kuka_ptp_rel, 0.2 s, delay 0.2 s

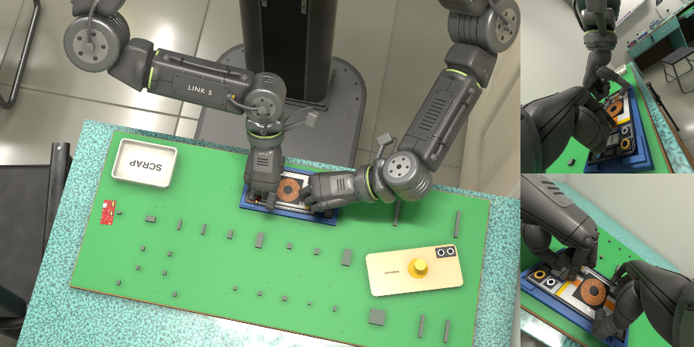R joints 48 11 -96 95 10 -76 100, 411 88 34, -2 15 -99, 100 1 -1, 32, tips 13 9 91, 13 70 91, 5 37 63, -8 34 55, -18 33 50. L joints 3 36 -22 92 94 -59 -74, 408 149 38, 2 -39 -92, -29 88 -38, 0, tips 17 -37 68, 15 -38 104, 5 -36 63, -8 -34 55, -19 -33 50. Torso joints 898. Base. Camera 871 203 1462, -32 -10 -94, -22 98 -3

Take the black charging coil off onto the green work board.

R: PTP_REL {A1 -0.07, A2 -0.07, A3 0.03, A4 -0.29, A5 -0.02, A6 0.20, A7 -0.06}
R: GRIP(31.7)
L: PTP_REL {A1 0.08, A2 -0.03, A3 -0.02, A4 -0.11, A5 0.02, A6 -0.04, A7 -0.02}
L: SET_index({index_x -0.3, index_y -2.0, index_z 0.2})
